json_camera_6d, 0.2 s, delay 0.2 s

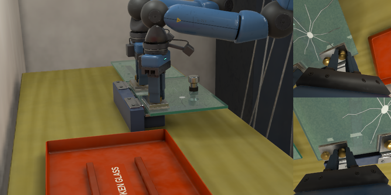R -14 -56 1423, 3 96 29, 22 28 -93, 25. L 29 -2 1246, 3 95 30, -38 28 -88, 25. Base. Camera 454, -3 -96 -30
{"right": {"position": [-0.014, -0.056, 1.423], "rotation": [0.974, -0.089, 0.207, 0.224, 0.280, -0.933], "gripper": 0.025}, "left": {"position": [0.029, -0.002, 1.246], "rotation": [0.923, 0.086, -0.374, -0.383, 0.284, -0.879], "gripper": 0.025}, "base": [0.000, 0.000, 0.000]}

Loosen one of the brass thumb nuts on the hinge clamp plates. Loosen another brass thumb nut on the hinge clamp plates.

{"right": {"position": [-0.013, -0.057, 1.423], "rotation": [0.438, -0.274, 0.856, 0.898, 0.103, -0.427], "gripper": 0.013}, "left": {"position": [0.030, -0.003, 1.246], "rotation": [0.877, -0.167, 0.450, 0.479, 0.247, -0.843], "gripper": 0.013}, "base": [0.000, 0.000, 0.000]}
